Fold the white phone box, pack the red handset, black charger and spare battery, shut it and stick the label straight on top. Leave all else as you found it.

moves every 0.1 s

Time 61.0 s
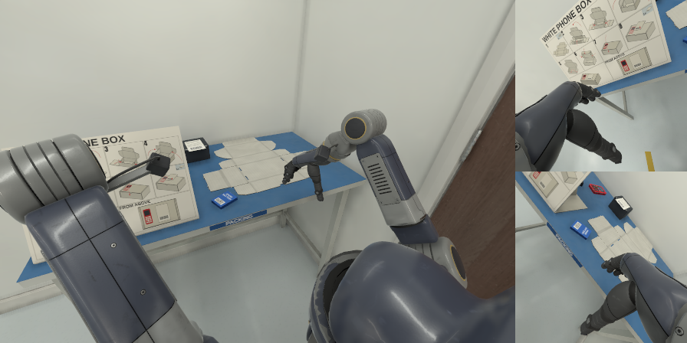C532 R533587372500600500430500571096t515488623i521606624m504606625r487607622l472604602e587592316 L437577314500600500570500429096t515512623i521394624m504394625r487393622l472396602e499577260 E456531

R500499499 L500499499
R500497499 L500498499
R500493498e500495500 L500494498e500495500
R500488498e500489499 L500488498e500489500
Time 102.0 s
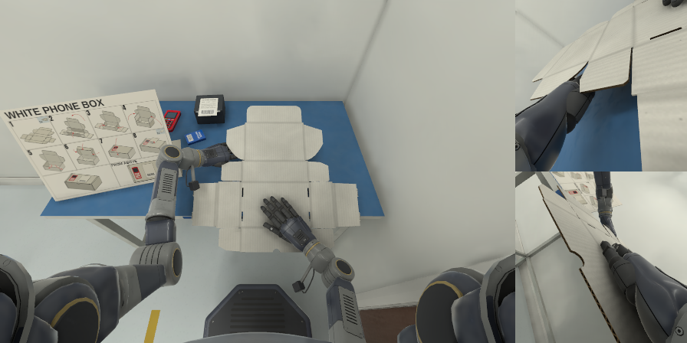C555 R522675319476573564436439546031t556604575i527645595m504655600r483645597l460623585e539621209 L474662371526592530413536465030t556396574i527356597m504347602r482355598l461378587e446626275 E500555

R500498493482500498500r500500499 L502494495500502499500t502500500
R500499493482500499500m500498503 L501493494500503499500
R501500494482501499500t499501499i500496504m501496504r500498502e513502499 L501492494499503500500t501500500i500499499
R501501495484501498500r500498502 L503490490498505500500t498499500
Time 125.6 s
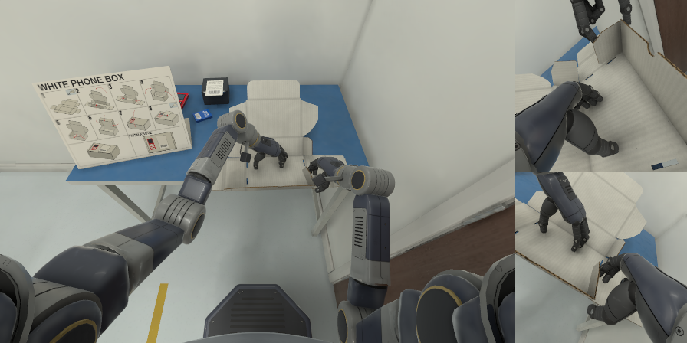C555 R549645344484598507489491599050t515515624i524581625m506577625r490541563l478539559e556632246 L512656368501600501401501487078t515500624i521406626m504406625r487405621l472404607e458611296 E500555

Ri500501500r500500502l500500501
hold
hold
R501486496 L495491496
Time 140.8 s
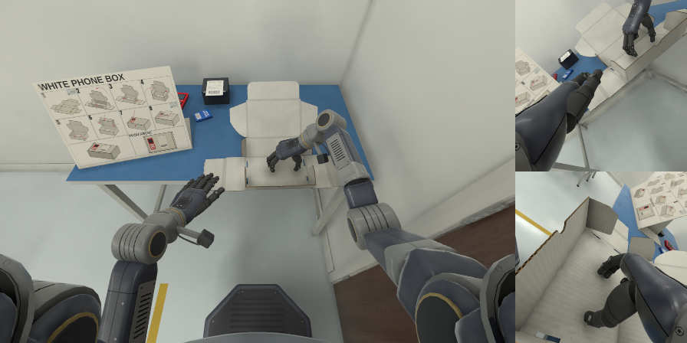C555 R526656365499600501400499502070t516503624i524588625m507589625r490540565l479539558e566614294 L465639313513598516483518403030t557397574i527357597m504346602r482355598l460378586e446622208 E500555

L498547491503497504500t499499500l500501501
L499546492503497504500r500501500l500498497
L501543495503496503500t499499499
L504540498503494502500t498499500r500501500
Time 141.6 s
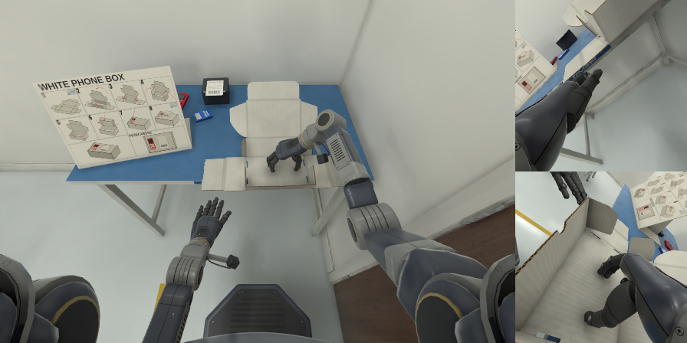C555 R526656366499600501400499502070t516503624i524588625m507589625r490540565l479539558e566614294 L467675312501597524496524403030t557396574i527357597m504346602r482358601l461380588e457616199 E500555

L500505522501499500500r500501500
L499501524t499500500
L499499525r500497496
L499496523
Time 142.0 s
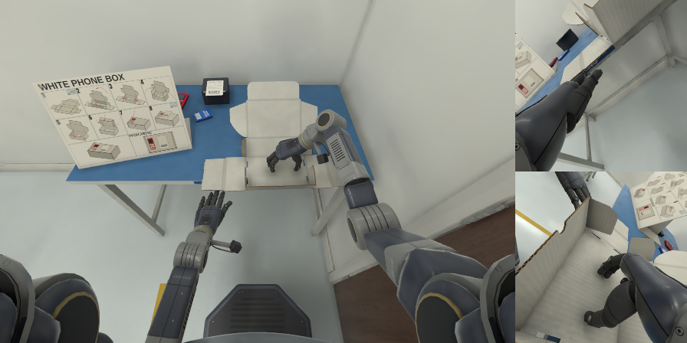C555 R526656366499600501400499502070t516503624i524588625m507589625r490540565l479539558e566614294 L467676321501597524497524403030t556397574i527357597m504346602r483361604l461380588e457622209 E500555

L500487514t499499500
L500478505500501500500t501500500
L497474504499505500500t501500500
L493474507498509501500t500500501
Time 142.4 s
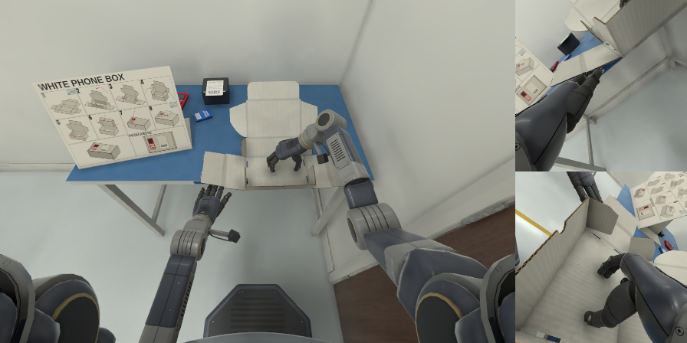C555 R526656365499600501400499502070t516503624i524588625m507589625r490540565l479539558e566614294 L467670326501597524496524403029t556396574i527358598m504347602r483358602l461379588e454624212 E500555

L491474510497513501500t499500500i500498498
L491474511496516500500
L493473510495518501500i500498497
L494474509494518502500
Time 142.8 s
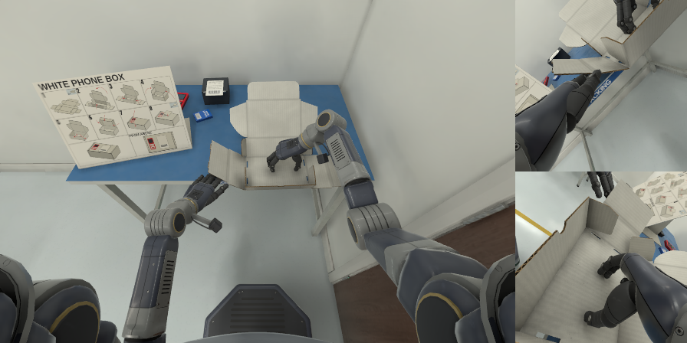C555 R526656365499600501400499502070t516503624i524588625m507589625r490540565l479539558e566614294 L463657330504599517472517406029t555396574i527357597m504346602r483358602l461379588e451629223 E500555

L494475508493517503500
L495475509492516503500i501499499
L497475511492516504500i501498499
L499476513492516505500
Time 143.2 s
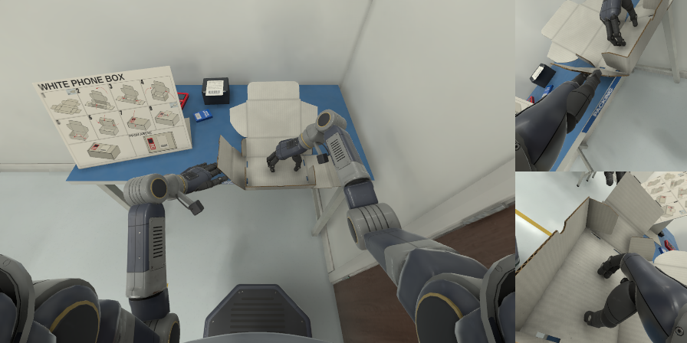C555 R526656365499600501400499502070t516503624i524588625m507589625r490540565l479539558e566614294 L461646334502600505448505415030t555396574i526356596m504346602r483358601l461379588e450632244 E500555

L504476513493514505500i501499499
L510477513494513504500i501500500
L515479512495511503500i501501500
L516482510496509503500i501499499
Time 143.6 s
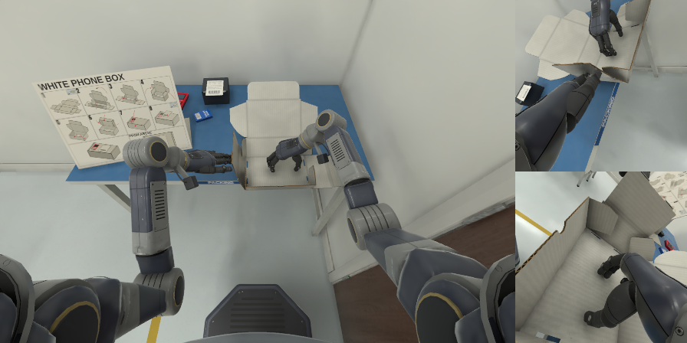C555 R526656365499600501400499502070t516503624i524588625m507589625r490540565l479539558e566614294 L463638339496600496433495426030t555396574i526357597m504346602r483358601l461379588e449630264 E500555

L502494499499502501500l500501501
L485506488502495498500i502498497l499498497
L478512480503491497500i501500500
L480512476502489497500
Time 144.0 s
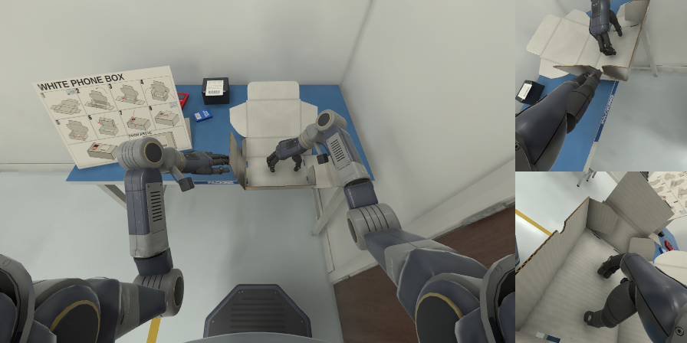C555 R526656365499600501400499502070t516503624i524588625m507589625r490540565l479539558e566614294 L460637336497600496435495424030t555396574i527356597m504346602r483358601l461380589e449631260 E500555

L485510470501488497500i501499499
L489508465501486497500i501500499
L492506463500484496500i501501500
L494505465499484496500i500500499
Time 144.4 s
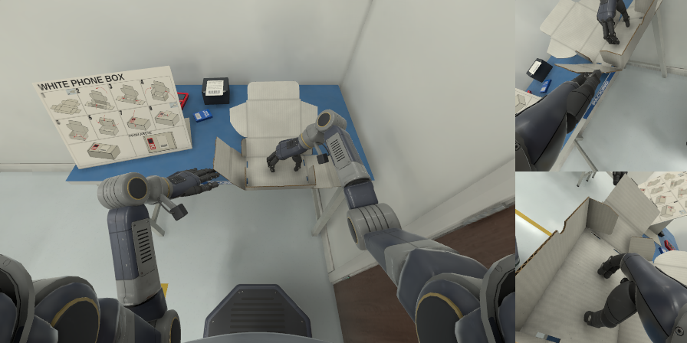C555 R526656365499600501400499502070t516503624i524588625m507589625r490540565l479539558e566614294 L455641321503600498453500412030t555396574i528357597m504346602r483358601l460379588e451632239 E500555

L497503469499484496500i499500500
L499501472498484496500
L501500475498484495500
L502499478498486495500
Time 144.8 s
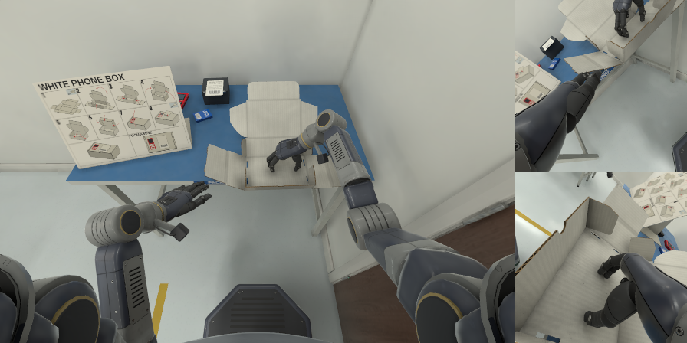C555 R526656365499600501400499502070t516503624i524588625m507589625r490540565l479539558e566614294 L455641309511599498476500403030t555396574i527356596m504346602r483358601l460379588e455628220 E500555

L501499487499492497500
L500499496500497499500
L500500500
hold
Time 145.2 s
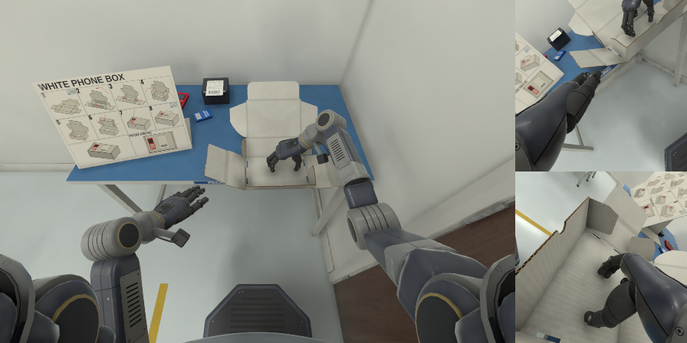C555 R526656365499600501400499502070t516503624i524588625m507589625r490540565l479539558e566614294 L455641305514599498483500401030t555396574i527357596m504346602r483358601l460379588e456625214 E500555

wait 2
Lt503502501i500502502m500501500r500499498l500500499
Lt519519512i498510511m500507507
Lt522548530i496521519m500517514r501505504l502501501
Lt501576544i495528521m499529518r503519513l505505505
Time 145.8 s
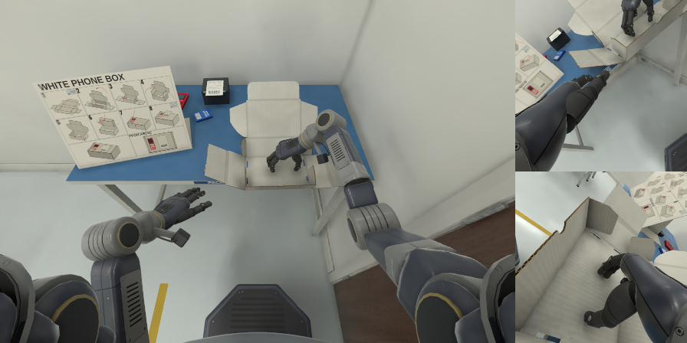C555 R526656366499600501400499502070t516503624i524588625m507589625r490540565l479539558e566614294 L455641305513599498483500401033t566405579i526362603m504350606r483360603l461381590e456625214 E500555

Lt457591541i496526517m500539517r504526516l509511510
Lt445573522r503524512l509512509
Lt457544505i499510505m500517504l506508506
Lt481521497r501509502
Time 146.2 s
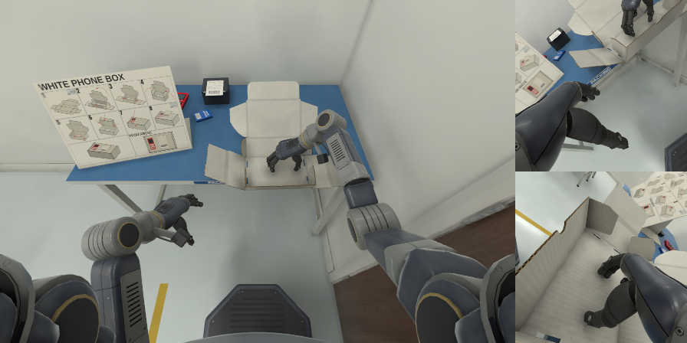C555 R526656366499600501400499502070t516503624i524588625m507589625r490540565l479539558e566614294 L455641305513599498483500401095t532500626i521390623m504390625r487387620l471395601e456625215 E500555

Lt491508498
R501500498t500512500i499493500m499493500 L495498508499499498500t493498501i500506502m500506500r500508501l501503502
R502485498t501526499i499486500m499486499r500501498l500500498 L485495523499497493500t494496501
R503471500t502539493i498478498m500479496r500500497l501500497 L477493534499496490500i500505501m500499500r500505500l501504502
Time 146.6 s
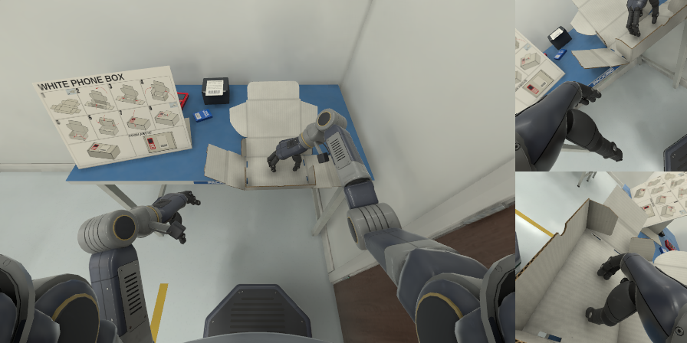C555 R526656365500600500400500502061t516509624i523585625m506586625r490540565l479539558e566613294 L453640308516599497484500401096t517510624i521397625m504396625r487396621l472397603e455628222 E500555

R504464500500500499500t503539489i499477496m500478495r500500497 L476493537499496490500t499488502i500506501m500504500r500507500l500505503
R508466503500501496500t499494502i501500501m500501502r500500503l500500503 L479495536499496490500t500497500i500502500r500503500l500501501
R514470509501503492500t498481506i502506502m500504504r500500502l500500504 L484498537499496490500t500497500i500503500m500510500r500505500l500504502
R520474515502505488500t497477507r500500502l500500503 L490503539499496490500t500500499i500502499m500505500r500504500l500502501
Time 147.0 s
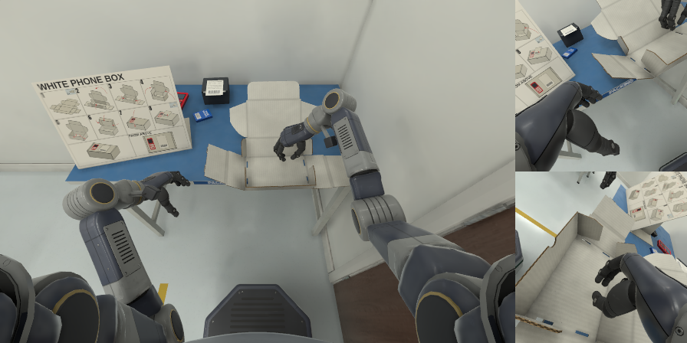C555 R530640367506600501400506505026t516530623i523571625m506572625r490540564l479539559e568609298 L444638326534594497491500400086t515503625i521402626m504402625r487402622l472402606e451632245 E500555

R525477520502506484500t499491501i500502500r500500502 L497508540499496490500t500497500i500503500m500505500l500503501
R527479523502506483500 L500509531500496493500t500498500i500501500m500501500
R527480523502506483500 L501504514501498497500t500487501i500506501m500505500
R524487519502505485500t500501500i500499500m500499500 Lt500499500i500502500m500501500
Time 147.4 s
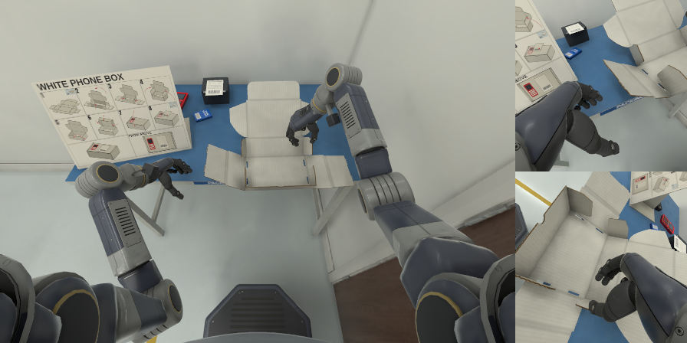C555 R543631377530595502406530514036t515521624i523572625m506572626r490540566l479539559e570598306 L443641339544590498495499400078t515499625i521406626m504406625r487406622l473408608e448631254 E500555

R518498513502504488500t500501500 Lt500493500i500503500m500503500
R511511508502502493500t500503500i500499500m500498499 Lt500505499i500498499m500498500
R504522504t500507499i500498500m500496499r500500498l500500499 Lt500504499
R501529500500500499500t500502500i500499500m500498500r500500499l501500500
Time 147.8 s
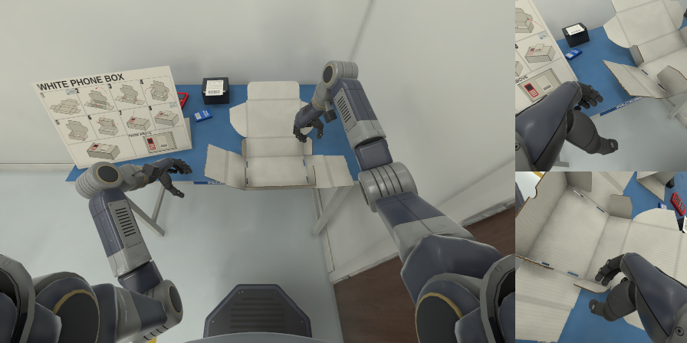C555 R548633382541591503410540518033t515523624i524571625m506571625r490540566l479539559e570596308 L443641339544590498496500400073t515496625i521408626m504408625r487406622l473408608e448632254 E500555

R500531498t501508498i500496499m500496499r500500498l500500499
R499524498t500499500i500498500m500500501r500500501l500500501 L500500499
R498510498t501509498i500495499m500496499r500500499l500500499
R498501499t499498501i500499501m500498501r500500501l500500501
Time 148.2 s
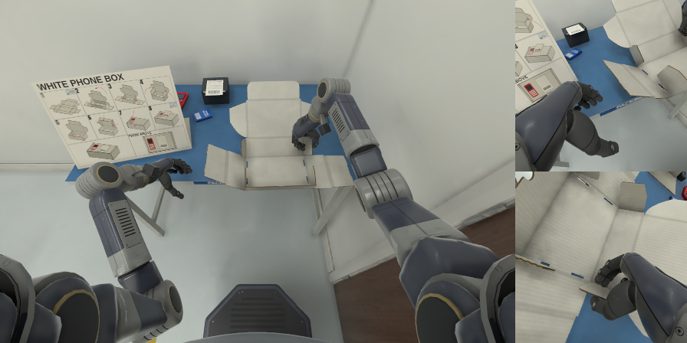C555 R548644381541591502410540518025t516528623i524568625m506568625r490540565l478539559e569599306 L443641339544590498496500400078t515500624i521406625m504406625r487406622l473408608e448632253 E500555

R498499499t499501501i500497500m500495500
R497499499t499499502i500498501
R497499498t500502501i500496500m500495500
R498499498t500504500i500496500m500495500
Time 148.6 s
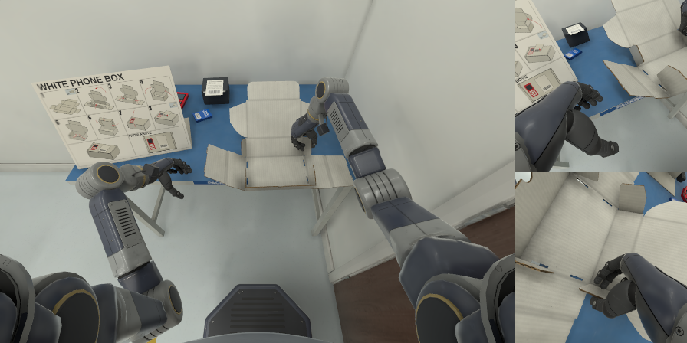C555 R547644381541591502410540518020t515529625i524565625m506563625r490540566l478539560e568599306 L443641339544590498496500400078t515500624i521406625m504406625r487406622l473408608e448632253 E500555

R498499498t500506500i500495500m500495500
R498499499t500506500i500495500m500495500
R498499499t500505500i500495500m500495500
R498499499t500501500i500495500m500495500
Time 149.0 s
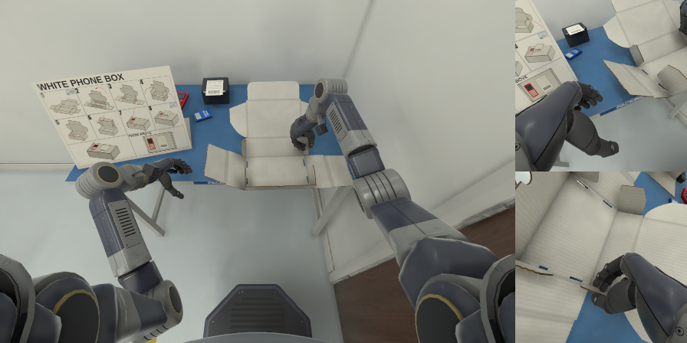C555 R546644381541591503410540518009t515534625i524559625m506558626r490540566l478539560e568599306 L443641339544590498496500400078t515500624i521406625m504406625r487406622l473408608e448632253 E500555

Ri500495500m500500499
Ri500495500
Ri500495500m500501499
Rt501516495i499494498m500491497r500500499l501500499
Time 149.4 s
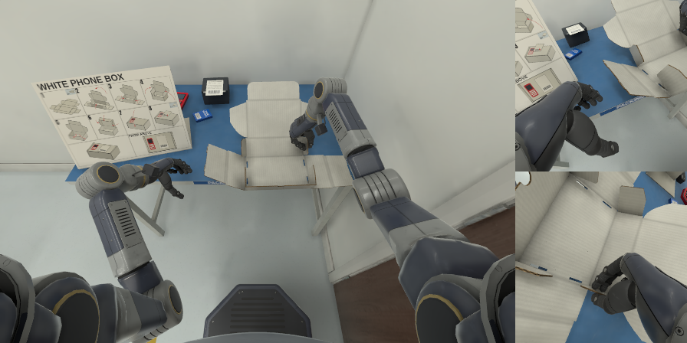C555 R545644381541591503410540518006t515535625i524554626m506558625r490540566l478539560e568599306 L443641339544590498496500400078t515500624i521406625m504406625r487406622l473408608e448632253 E500555

Rt503529487i497489494m499485493r500500497l501500497
Rt503529487i497489493m499485493
R501499498i497487493r500500497
Rt503524490i497486494r500500497l501500498 L500499498
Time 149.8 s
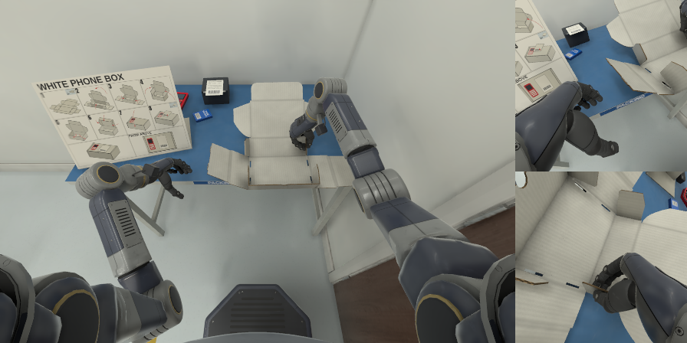C555 R546644381541591503410540518000t515541623i524553624m507554624r490540563l479539557e568599306 L443641339544590498496500400078t515500624i521406625m504406625r487406622l473408608e448632253 E500555

Rm498487494l501501498
Rt503524489r500500497l501501498
Rr500500497l500500498
R500500498501500500500
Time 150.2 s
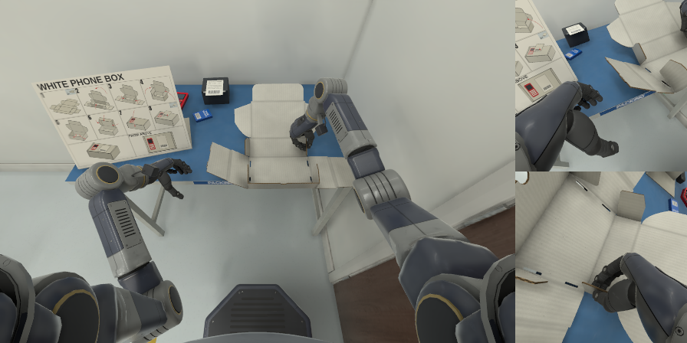C555 R546644381541591502410540518000t516540624i525553625m508553625r490540560l479540554e568599306 L443641339544590498496500400078t515500624i521406625m504406625r487406622l473408608e448632253 E500555

R498503494505500500500r500501497l500500498
R496507488509500500500e510522480
R494508483512498500500t503526487i495486493m497487492l500501498
R494509481514496499500t503529485i495484492m497486492r499501499
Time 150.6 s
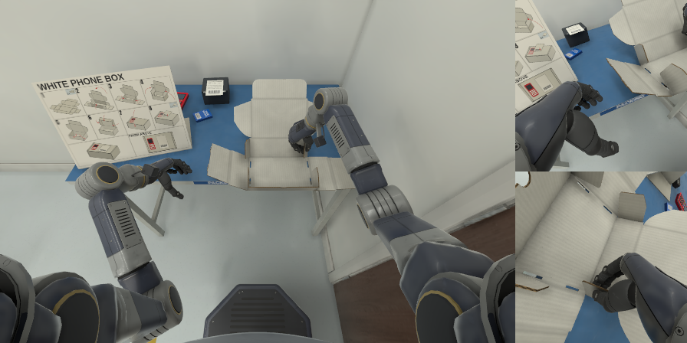C555 R544645378541590514410537522000t516540624i524553625m506552624r491541557l479540552e571608298 L443641339544590498496500400078t515500624i521406625m504406625r487406622l473408608e449632253 E500555

R494511482514495499500t504533482i495481490m499485491l500501499
R494512483514495499500t505533481i497478488r499501499l500501499 L500500500
R495513483513495498500r500502499
R496513484509495498500t502534481m500489493
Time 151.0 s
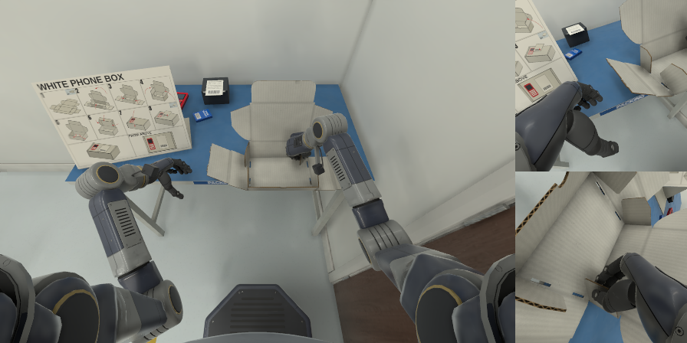C555 R542649372541583537409534524000t518540623i523554625m505548622r490542556l478541551e572620283 L443641339544590498496500400078t515500624i521406625m504406625r487406622l473408608e448632254 E500555

R496510489501496499500
R497508495492497499500m500492495
R497507498485498499500
R498506499482499499500t498536480i496478489m499493497
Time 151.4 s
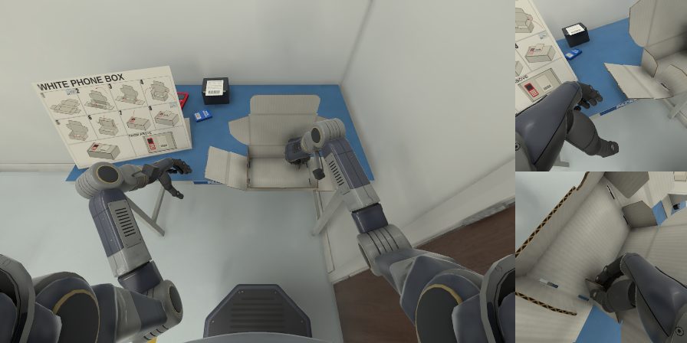C555 R541651370541585534409537518000t521539624i523553625m507547621r490543556l478541551e572619284 L443641339544590498496500400078t515500624i521406625m504406625r487406622l473408608e448632254 E500555

R499506499480500499500t496536480i496480490m498494498
R499507499480500500500
R499507498486500500500t496536480i497479489
Rt501537479i498482491m499490493
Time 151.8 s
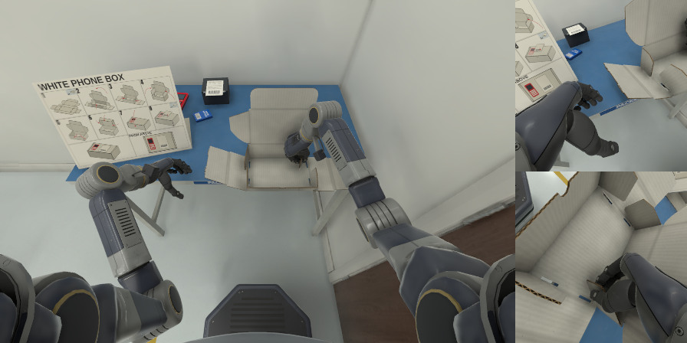C555 R541651371541590516409540509000t520539624i522553625m506547622r490543556l479541550e571611295 L443641339544590498496500400078t515500624i521406625m504406625r487406622l473408608e448632254 E500555

R499510495495501499500
hold
hold
R499510494497501499500
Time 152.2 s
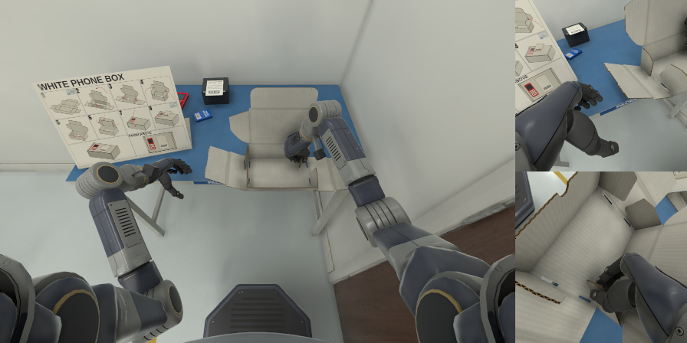C555 R541651371541590516409540509000t521539624i520552624m506546621r490543556l479541550e571611295 L443641339544590498496500400078t515500624i521406625m504406625r487406622l473408608e448632254 E500555

R499511493499501499500
R499511493501501499500
R499511493501501499500
hold
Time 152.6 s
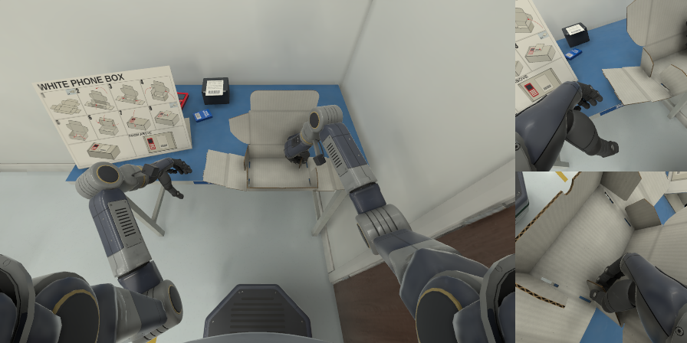C555 R541651371541589521409539512000t521539624i520552624m506546621r490543556l479541550e572614292 L443641339544590498496500400078t515500624i521406625m504406625r487406622l473408608e448632254 E500555

R499510494
hold
hold
hold
hold
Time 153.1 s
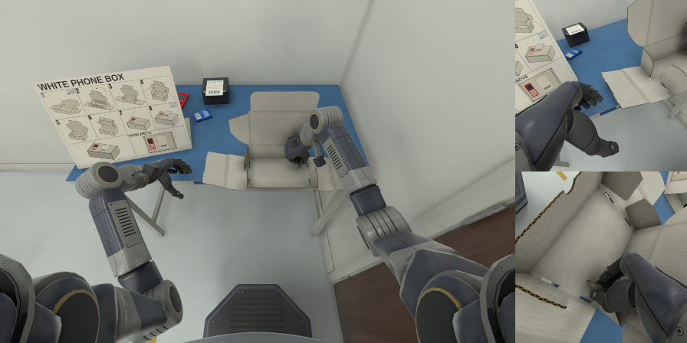C555 R541652370541589522409539512000t521539624i520552624m506546621r490543556l479541550e572614291 L443641339544590498496500400078t515500624i521406625m504406625r487406622l473408608e448632254 E500555

Le504500504
Le508499506
hold
Le508499506
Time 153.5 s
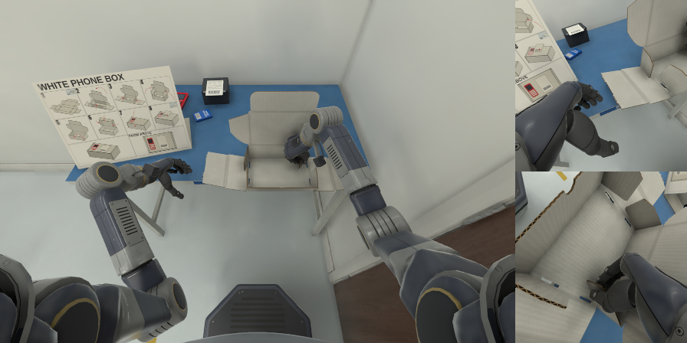C555 R541652370541589522409539512000t521539624i520552624m506546621r490543556l479541550e572614291 L443641339544590498496500400078t515500624i521406625m504406625r487406622l473408608e450631255 E500555

Le511499507
Le511498507
Le510498507
Le511498508
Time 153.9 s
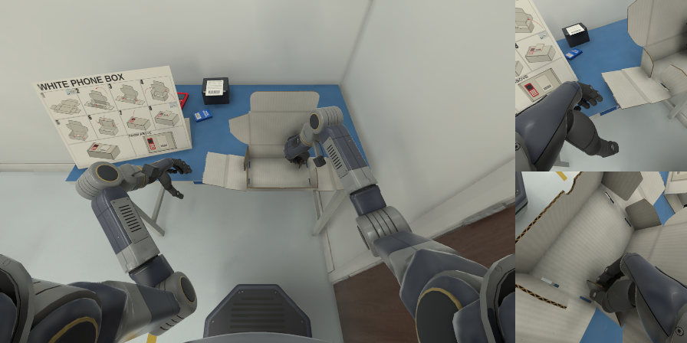C555 R541651370541589522409539512000t521539624i520552624m506546621r490543556l479541550e572614291 L443641339544590498496500400078t515500624i521406625m504406625r487406622l473408608e455631258 E500555

L501501500e510498506
L507509500500496499500
L514520500501491497500
L518525500502489496500
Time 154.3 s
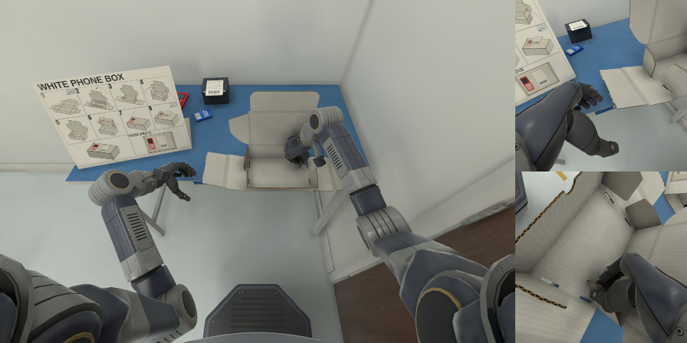C555 R541652370541589522409539512000t521539624i520552624m506546621r490543556l479541550e572614291 L447647340546589503504501400078t515500624i521406625m504406625r487406622l473408608e456632252 E500555

L519524501502489496500
L518517501502491497500
L516508500501493498500
L514494499501495499500
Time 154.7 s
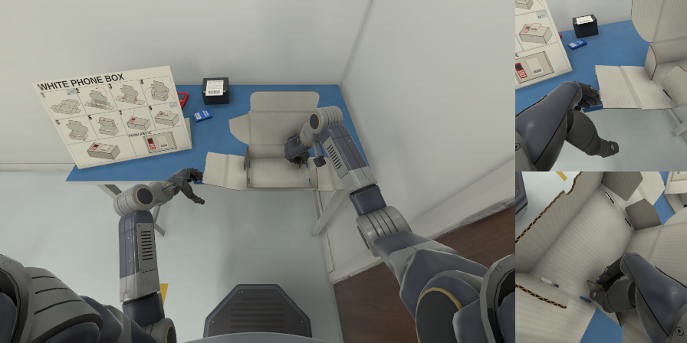C555 R541652370541589522409539512000t521539624i520552624m506546621r490543556l479541550e572614291 L454652340549587510517502401079t515500624i520406625m504406625r487406622l473408608e450632237 E500555

L513482500
L518479500
L524482500500501501500
L528485499502501501500i502501500
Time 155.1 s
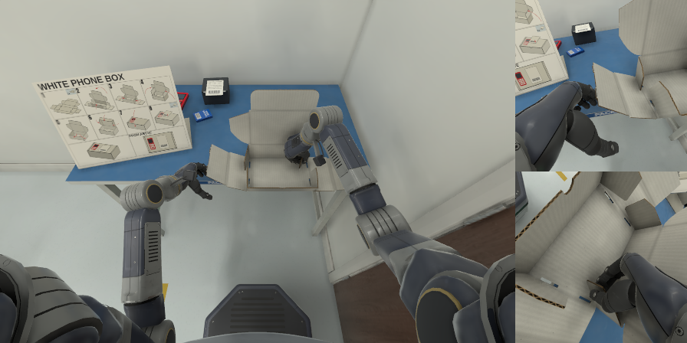C555 R541651370541589521409539512000t521539624i520552624m506546621r490543556l479541550e572614292 L463644341548587512518504402079t515500624i520406625m504406625r487406622l473408608e449632237 E500555

R499510494 L529487498506501501500
L528490498511501501500i501501501
L526493497514502499500
L523495497516503495500
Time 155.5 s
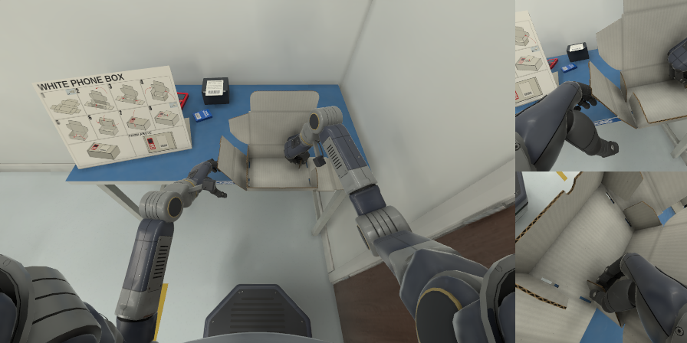C555 R541652370541589522409539511000t521539624i520552624m506546621r490543556l479541550e571614292 L475640340549583526516520403078t515500624i522407626m504406625r487406622l473408608e443630231 E500555

L520497498517504493500
L520499498516503493500
L520500498514500494500
L518502498510495497500i500501499
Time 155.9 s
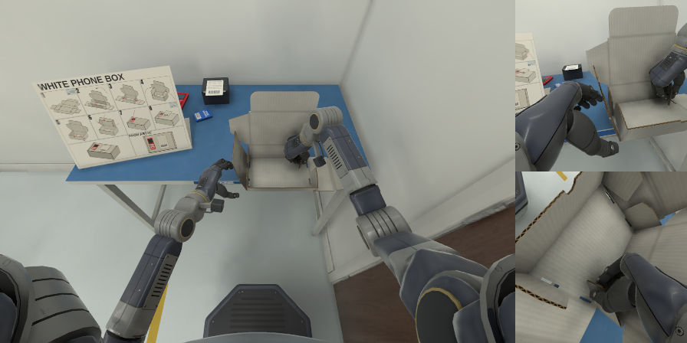C555 R541652370541589522409539512000t521539624i520552624m506546621r490543556l479541550e572614291 L484639340556571542517540410079t515500624i521406626m504406625r487406622l473408608e435627223 E500555

L516502497507491500500
L516500497506490501500
L514499497504490502500
L511499497502489502500
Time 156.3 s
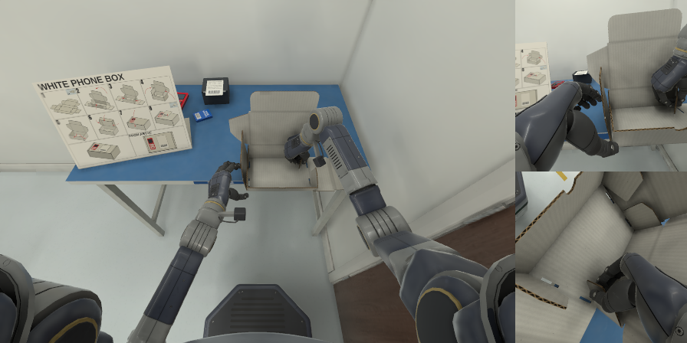C555 R541652370541589522409539512000t521539624i520552624m506546621r490543556l479541550e572614292 L489639340547569555530547417078t515500624i521407625m504406625r487406622l473408608e444627218 E500555

L509500497502488502500
L509500500502488502500
L508500504502489502500i500500501
L505499510502493503500
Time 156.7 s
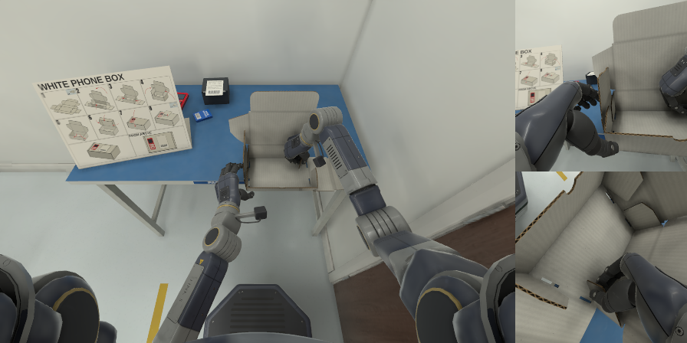C555 R541652371541589522409539511000t521539624i520552624m506546621r490543556l479541550e571614292 L492640341534569564542550424079t515500624i521406625m504406625r487406622l473408608e455626216 E500555

L502498516502499503500
L501499518502503503500i501501500
L502499517502505504500
L504500511501509506500
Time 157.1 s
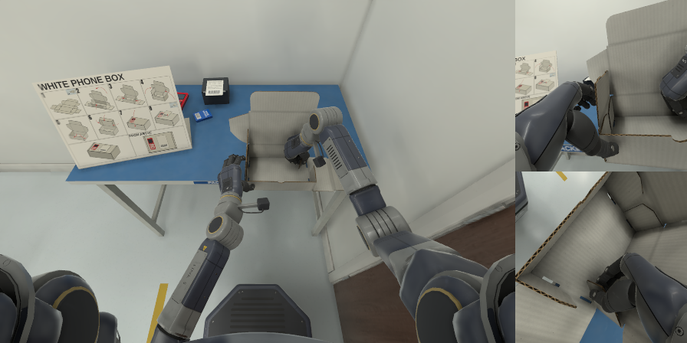C555 R541652370540589522409539511000t522539624i520552624m506546621r490543556l479541550e572614292 L493639349533569564535554424080t515501624i521407626m504406625r487406622l473408608e453629224 E500555

L505499505501514508500
L507498502501516509500t500498501
L508498502500515509500
L509499503498514511500
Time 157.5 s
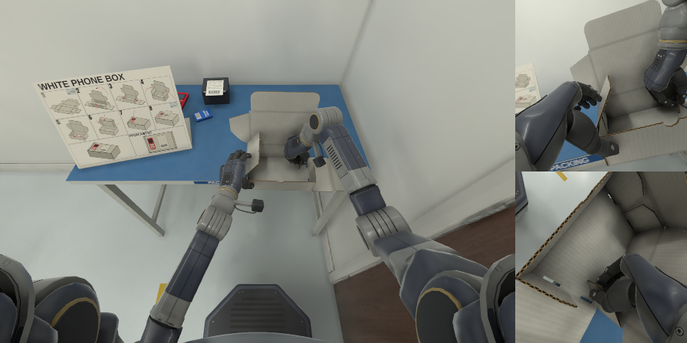C555 R541652370541589522409539512000t522539624i520552624m506546621r490543556l479541550e572614292 L495639350537574556511557419080t515501625i520406625m504406625r487406622l473408608e450630228 E500555

L509500503496513512500t500499500r500501500l499497499
L510501503493512513500t500495501i501503501m500501500r500506500l500502501
L510502502491511514500t501492501i501505501m500502500
L509503502489508514500
